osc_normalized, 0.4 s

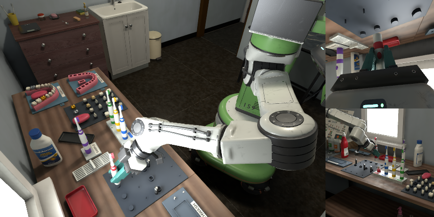R 821 -280 79, 57 -41 -71, 58 81 0, 24. Camera 1027 38 711, -61 -39 -68, -55 84 1

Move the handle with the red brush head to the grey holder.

[0.015, 0.006, -0.059, -0.001, -0.001, -0.006, 1.00]
